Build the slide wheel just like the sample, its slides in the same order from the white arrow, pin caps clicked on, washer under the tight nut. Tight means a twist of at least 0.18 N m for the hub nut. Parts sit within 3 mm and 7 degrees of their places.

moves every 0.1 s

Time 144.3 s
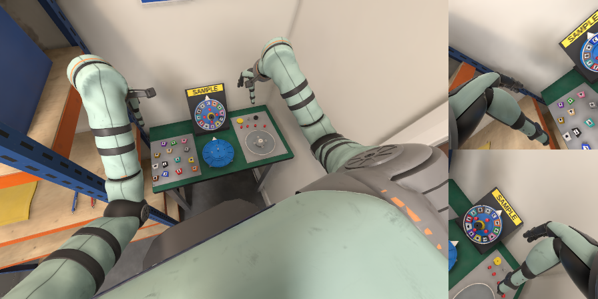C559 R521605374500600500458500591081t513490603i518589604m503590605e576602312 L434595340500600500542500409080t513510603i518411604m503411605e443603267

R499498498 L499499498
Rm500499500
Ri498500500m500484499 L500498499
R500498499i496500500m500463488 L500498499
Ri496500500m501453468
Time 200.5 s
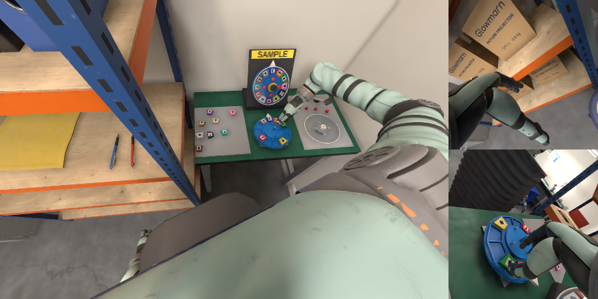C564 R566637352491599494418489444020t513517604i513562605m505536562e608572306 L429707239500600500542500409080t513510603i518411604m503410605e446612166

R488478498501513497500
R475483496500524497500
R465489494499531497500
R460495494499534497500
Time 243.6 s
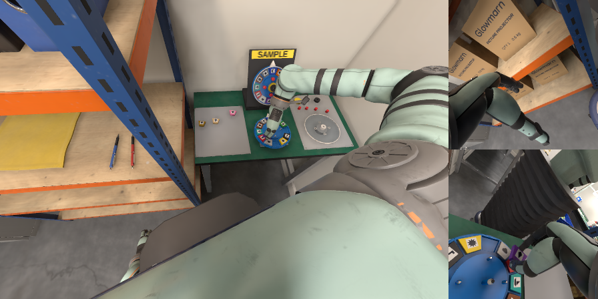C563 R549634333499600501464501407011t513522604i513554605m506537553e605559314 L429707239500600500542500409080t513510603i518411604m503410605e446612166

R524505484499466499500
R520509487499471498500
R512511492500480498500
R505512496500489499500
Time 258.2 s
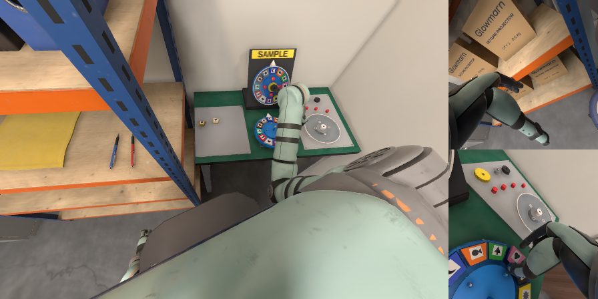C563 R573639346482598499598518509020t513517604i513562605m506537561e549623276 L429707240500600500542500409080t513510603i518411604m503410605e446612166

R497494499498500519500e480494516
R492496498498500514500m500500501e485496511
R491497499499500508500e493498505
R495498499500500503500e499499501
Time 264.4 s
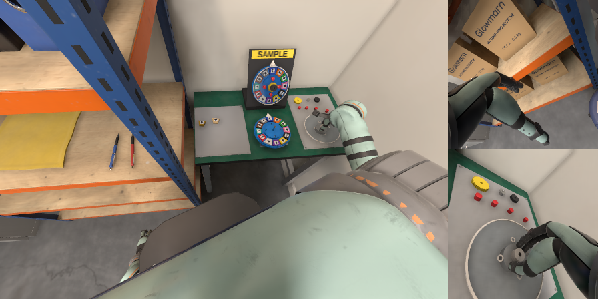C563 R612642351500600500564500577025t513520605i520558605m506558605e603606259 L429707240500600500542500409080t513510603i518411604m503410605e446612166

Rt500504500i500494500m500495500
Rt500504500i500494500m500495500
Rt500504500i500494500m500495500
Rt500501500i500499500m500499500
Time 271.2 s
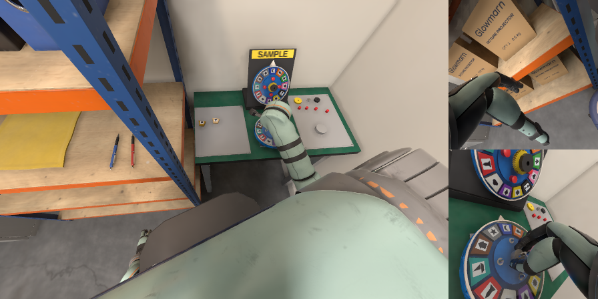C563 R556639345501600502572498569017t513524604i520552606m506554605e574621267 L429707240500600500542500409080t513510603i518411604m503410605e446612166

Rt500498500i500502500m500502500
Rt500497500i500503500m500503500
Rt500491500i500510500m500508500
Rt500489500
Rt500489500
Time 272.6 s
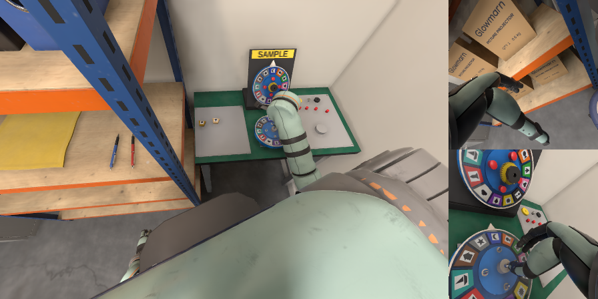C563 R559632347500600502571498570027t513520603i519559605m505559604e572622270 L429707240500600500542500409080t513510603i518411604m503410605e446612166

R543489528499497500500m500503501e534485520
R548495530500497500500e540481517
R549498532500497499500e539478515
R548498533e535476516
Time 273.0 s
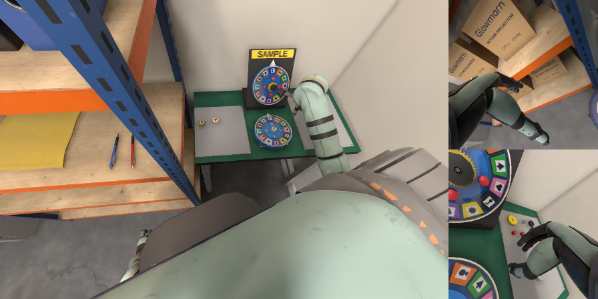C563 R582630362501600500568500573033t513517604i520562605m505562605e588614278 L429707240500600500542500409080t513510603i518411604m503410605e446612166

R545498534501498500500
R543499536501497500500
R537504533501497500500
R528515526501497500500
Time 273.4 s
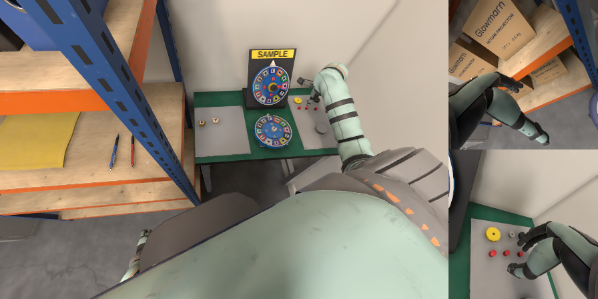C564 R600632377500600499565501576033t513516604i520562605m505562605e598604287 L429707240500600500542500409080t513510603i518411604m503410605e446612166

R517522516501498500500
R507523506
R501517500501499499500
R499508499
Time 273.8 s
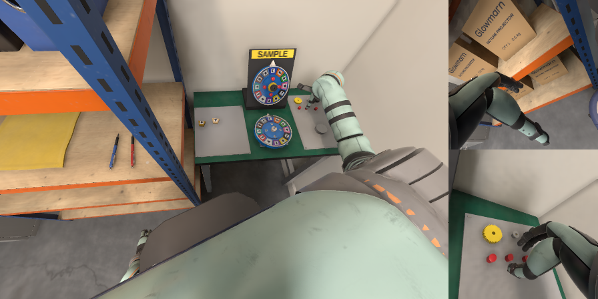C564 R603641380500600500564500577033t513516604i520562605m505562605e598603288 L429707239500600500542500409080t513510603i518411604m503410605e446612166

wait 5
R499498499
hold
hold
R499504499t500503500i500498500m500497500
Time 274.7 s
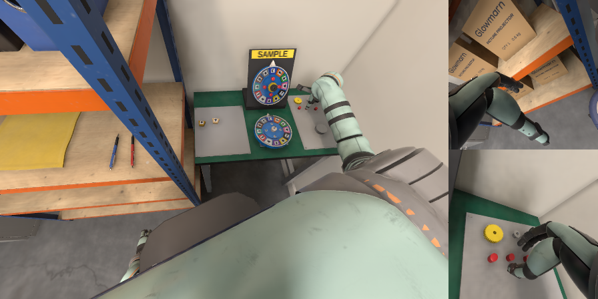C564 R603641380500600500564500577033t513516604i520562605m505562605e598603288 L429707240500600500542500409080t513510603i518411604m503410605e446612166

R499510499t500502500i500500501m500499500
R500511499t500507499i500498500m500497499
R500509499t500502500i500497500m500498500
Rt500504499m500497499
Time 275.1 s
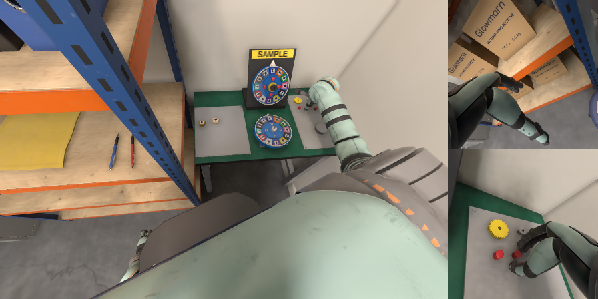C564 R603646380500600500564500577027t513521604i520561605m505559605e597604288 L429707240500600500542500409080t513510603i518411604m503410605e446612166

Rt500499501m500499501
Rt500502500i500498500m500499500
Rt501508499i500496499m500496499
Rt500501500i500498500m500497500
Rt500502500i500496500m501496500
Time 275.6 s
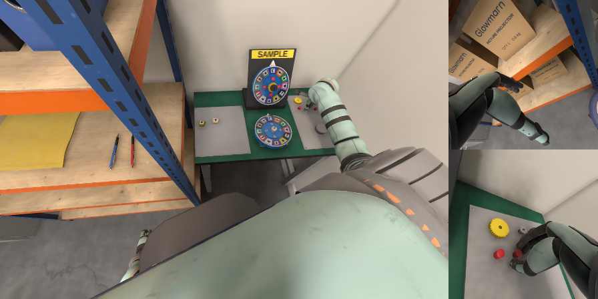C564 R603646380500600500564500577018t513525603i520556605m505555604e597604288 L429707240500600500542500409080t513510603i518411604m503410605e446612166

Rt499501501m501497501
Ri500496500m500496500
Rt500503500i500496500m500495500
Rt500504500i500496500m500495500
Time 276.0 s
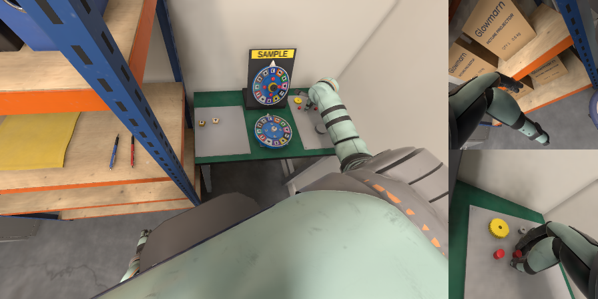C564 R603646380500600500564500577013t513526604i520552605m505551605e597604288 L429707240500600500542500409080t513510603i518411604m503410605e446612166

Rt500504500i500496500m500495500
Ri500496500m500495500
Rt500499500m500499500
Rt500504499i500499500m500499499
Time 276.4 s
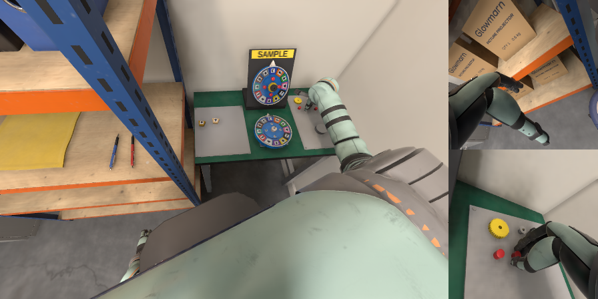C563 R603646380500600500564500577008t513527605i520549606m506547606e597604288 L429707240500600500542500409080t513510603i518411604m503410605e446612166

Rt501509497i499498499m499497498
Rt501512496i499497498m499496497
R500497500i499496498
R499487500500499500500i499494498m500495498
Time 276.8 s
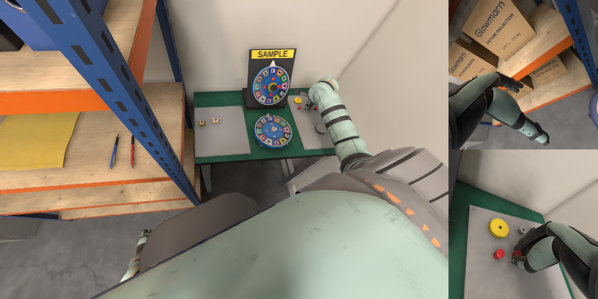C564 R603646380500600500564500577005t513531604i520550605m505546604e597604288 L429707240500600500542500409080t513510603i518411604m503410605e446612166

R498474498500497500500m500496499
R493463492500490500500e515490494
R484459485500482500500
R471471474500478500500
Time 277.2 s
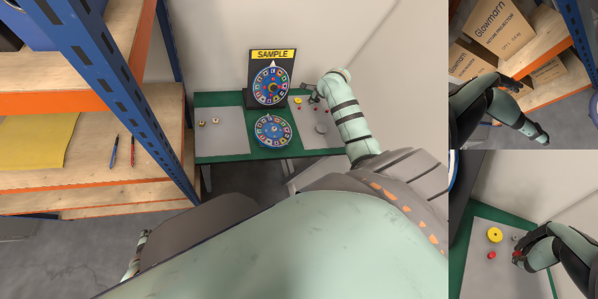C564 R599632377500600500551499586005t513531604i520549605m505546605e603600284 L429707239500600500542500409080t513510603i518411604m503410605e446612166

R460487464499476500500
R456495459499475501500
R455498458499476501500
R456499460499477501500
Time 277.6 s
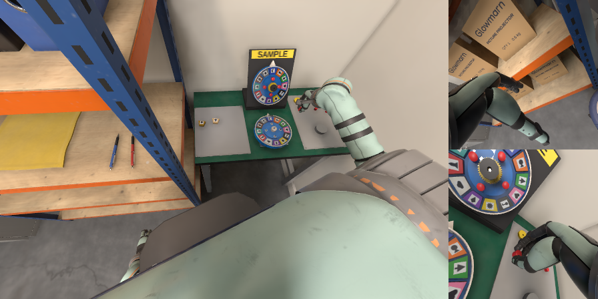C563 R581629360501600501517499599005t513531604i520549605m505546605e608601271 L429707240500600500542500409080t513510603i518411604m503410605e446612166

R459500463499478501500
R465504468499480501500
R472508474499484501500
R483512484499489501500
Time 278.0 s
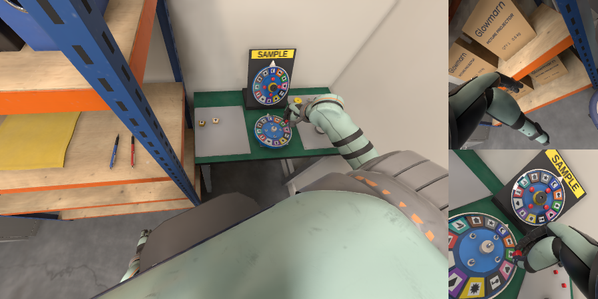C563 R566631346500600500488500599005t513531604i520549605m505546605e609600263 L429707240500600500542500409080t513510603i518411604m503410605e446612166

R492514494500494501500
R497509498
hold
hold
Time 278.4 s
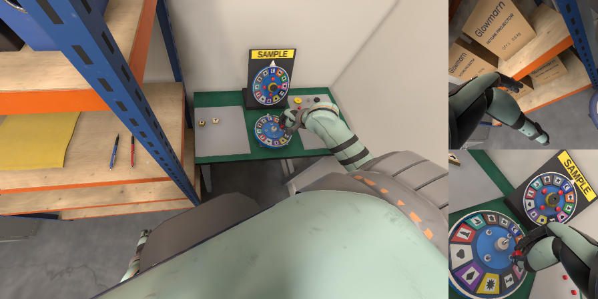C563 R564635345500600500482500598005t513531604i520549605m505546605e609601261 L429707240500600500542500409080t513510603i518411604m503410605e446612166

R499499500
hold
R500499500
R501500501
R500502501
R499504500
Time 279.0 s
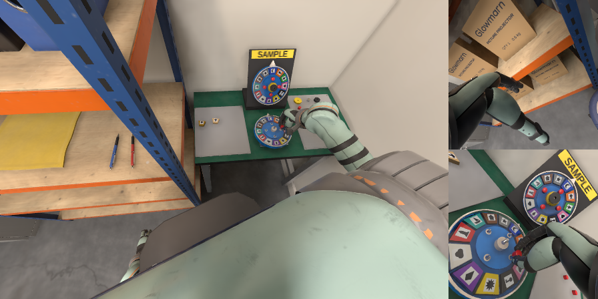C563 R564636345499600500483500598005t513531604i520549605m505546605e608601261 L429707240500600500542500409080t513510603i518411604m503410605e446612166

R499504499
R500504499t500508498i499493498
R500502500
hold
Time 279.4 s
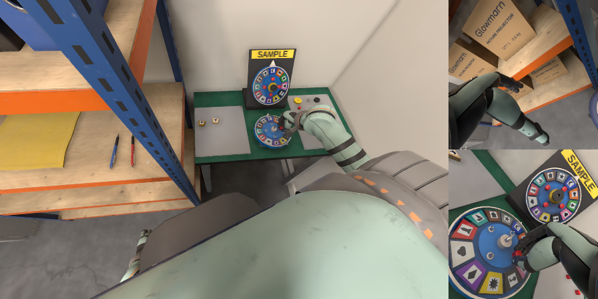C563 R564638345499600500483500598005t513530604i520549605m505546605e608602260 L429707240500600500542500409080t513510603i518411604m503410605e446612166

hold
Rt501507498i499496498m500498499
Rt500502500i500499500m500499500
Rt500499500i500501500m500501500
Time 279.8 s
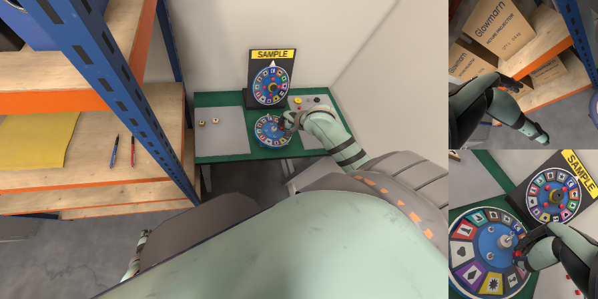C563 R564638345499600500483500598005t512529604i520549605m505546605e608602260 L429707240500600500542500409080t513510603i518411604m503410605e446612166

Rt500499500i500501500m500501500
Rt500498500i500502500m500502500
Rt500498500i500503500m500503500
Rt500494500i500506500m500508500
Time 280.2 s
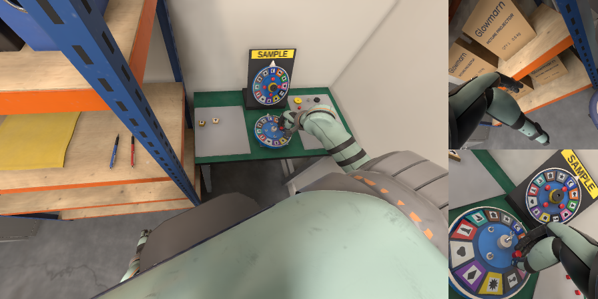C563 R564638345499600500483500598010t512527605i520551605m505548605e608602260 L429707240500600500542500409080t513510603i518411604m503410605e446612166

Rt501493500i500508500m500510500
Ri500506500
hold
hold
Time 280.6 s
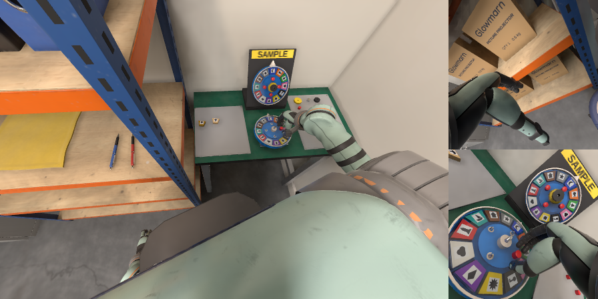C563 R564638345499600500483500598025t513521604i520558605m505558605e608602260 L429707240500600500542500409080t513510603i518411604m503410605e446612166

hold
hold
R499494500499500499500
R499490499
R501489498
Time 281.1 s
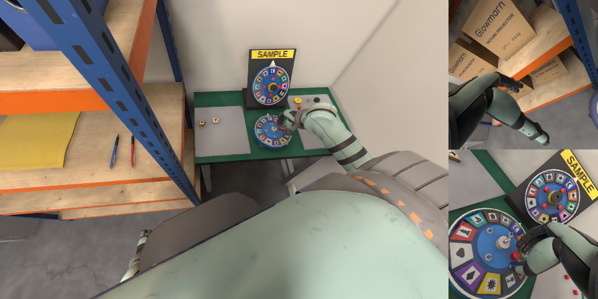C563 R564636345500600500483500598025t513520604i520559605m505558605e608601261 L429707240500600500542500409080t513510603i518411604m503410605e446612166

R502490495
R503494491
R504498490
R503502493
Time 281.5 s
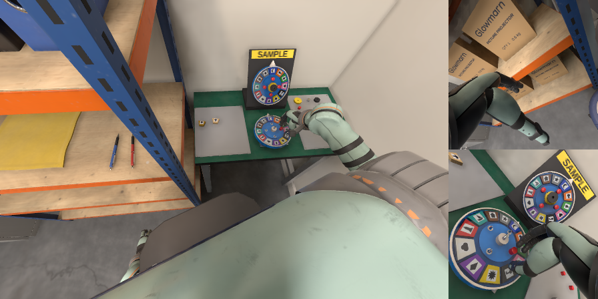C563 R566634342500600500483500598025t513520604i520559605m505558605e610599258 L429707240500600500542500409080t513510603i518411604m503410605e446612166

R500506497
R499509499
R500511500
R500510499
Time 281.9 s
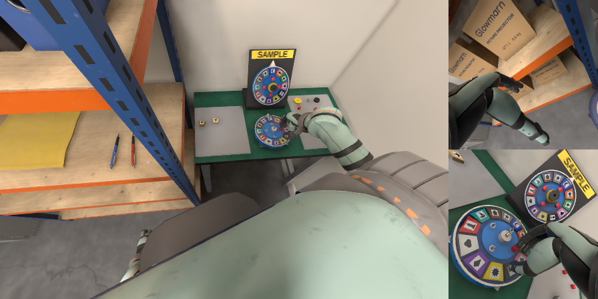C563 R566636342500600501483499598025t513520604i520558604m505558605e610600257 L429707240500600500542500409080t513510603i518411604m503410605e446612167

R501509500499499500500
R505502505498496500500
R511495512497493499500
R521494524498484499500i500502501
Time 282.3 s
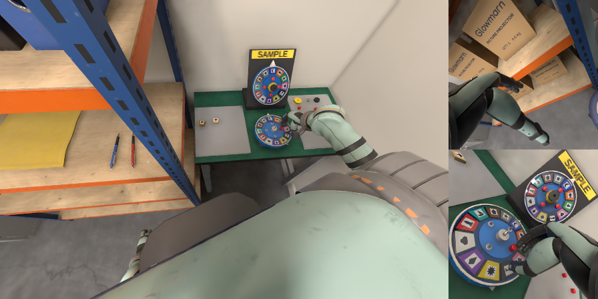C563 R568635344500600500477500597025t513520604i520558605m505558605e612597259 L429707240500600500542500409080t513510603i518411604m503410605e446612166

R529495534499475500500e520470529
R534497539500471500500e513473535
R536497542500470500500e504479541
R534497545500469500500e493489549
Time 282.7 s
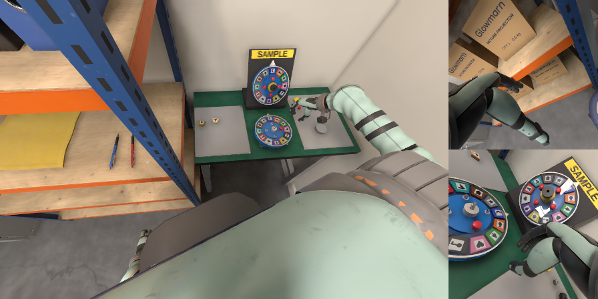C563 R583635360500600499439501579026t513520605i520559606m505558605e618586274 L429707240500600500542500409080t513510603i518411604m503410605e446612166

R529498546501470500500i500499500e482497555
R522501541501473500500e474499556
R516505534501478499500
R508511520501486499500
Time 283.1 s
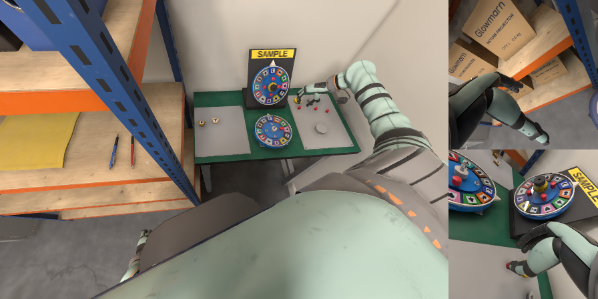C564 R594636378499600500412499548025t513520605i520558606m505558605e607584298 L429707239500600500542499409080t513510603i518411604m503410605e446612166

R502515507500492499500
R501510501
R500503499
hold
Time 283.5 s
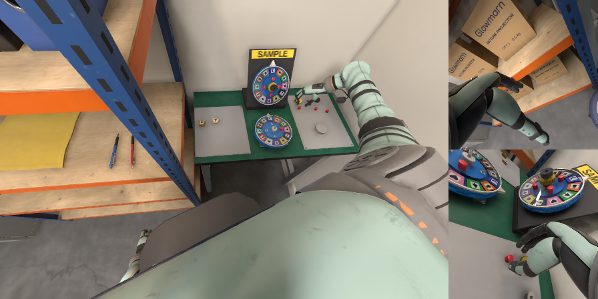C564 R594641381499600499409500542025t513520605i520558606m505558605e602585304 L429707239500600500542500409080t513510603i518411604m503410605e446612166

hold
R499505499
R500511499
R500511499
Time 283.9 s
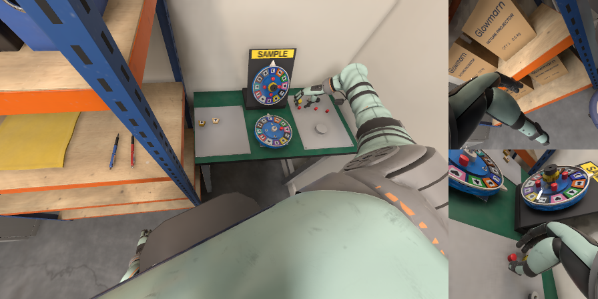C564 R595643381500600499409500542025t513520605i520558606m505558605e601586305 L429707239500600500542500409080t513510603i518411604m503410605e446612166

R499509499
R499505499
hold
hold
Rt500503500i500496500m500498500
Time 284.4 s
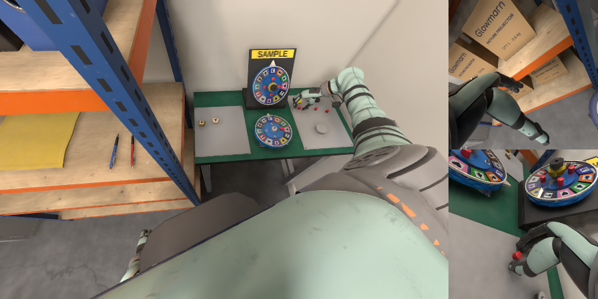C564 R594647381500600499409500542025t513520605i520558606m505558605e600587306 L429707239500600500542500409080t513510603i518411604m503410605e446612166

Rt500505500i500494500m500495500
Rt500505500i500494500
Rt500505500i500494500m500495500
Rt500504500i500494500m500495500
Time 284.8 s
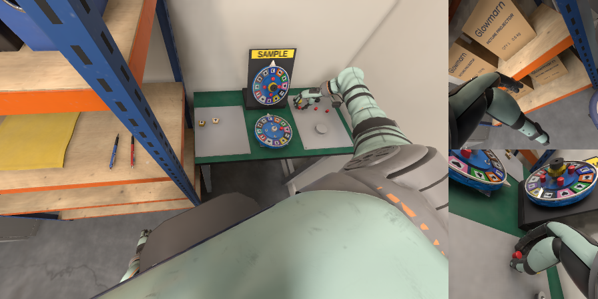C564 R594647381500600499409500542015t513525605i520552606m505553605e600587306 L429707239500600500542500409080t513510603i518411604m503410605e446612166

Rt500504500i500494500m500495500
Rt500504500i500493500m500495500
Rt500505500i500493499m500495500
Rt500500499i500498499m501497500
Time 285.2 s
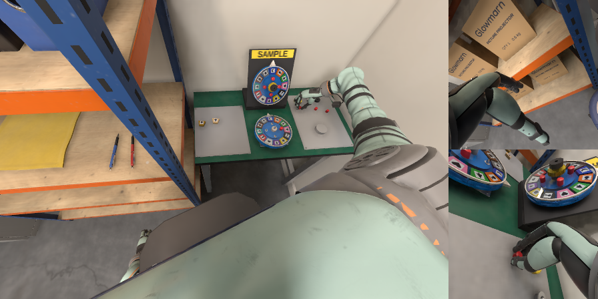C564 R594646381500600499409500542006t513528605i521545606m505548606e600587306 L429707239500600500542500409080t513510603i518411604m503410605e446612166

Rt500505498i499497498m500499498
Rt501510497i498496499m500497498
Rt501513496i498495498m500496498
R499496499i498494498m500496498
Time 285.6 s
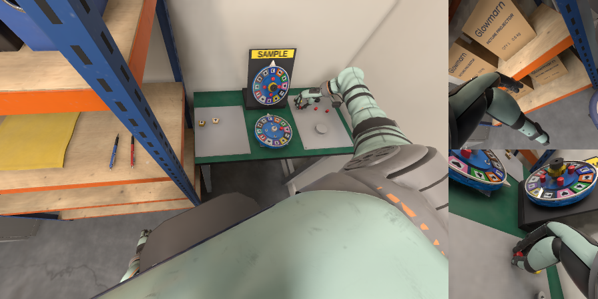C564 R594647381500600499409500542004t512530604i520545606m505548605e600587306 L429707239500600500542500409080t513510603i518411604m503410605e446612166

R499487499501499499500m500495498
R499475498501497500500t502510497
R497463492500490500500
R493458483500482500500
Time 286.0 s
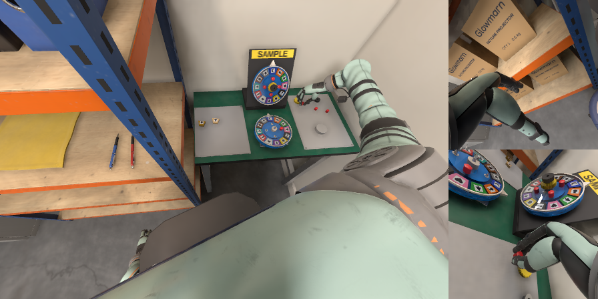C564 R594637379501600501406500535004t513530604i520545606m506548605e604584303 L429707239500600500542500409080t513510603i518411604m503410605e446612166

R482471468499477500500
R471487458499476501500
R460495460499476501500
R451499468499475501500
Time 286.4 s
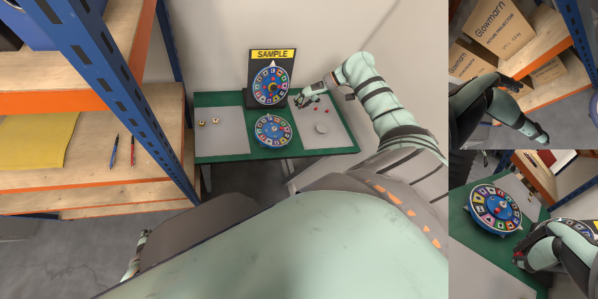C563 R582629365501600501400501500004t513530604i520545606m506548605e610583295 L429707240500600500542500409080t513510603i518411604m503410605e446612166

R448500474499476501500
R450500478499477501500
R457503483499480501500
R466508486499484501500
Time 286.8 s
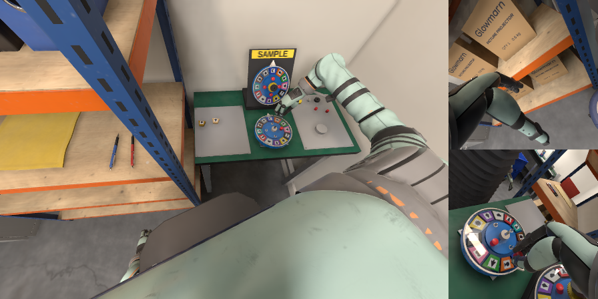C564 R561630355501600501406501467004t513530604i520545606m506548605e607585298 L429707239500600500542500409080t513510603i518411604m503410605e446612166

R480511491499490501500
R491512496500495500500
R497508498500498500500
hold
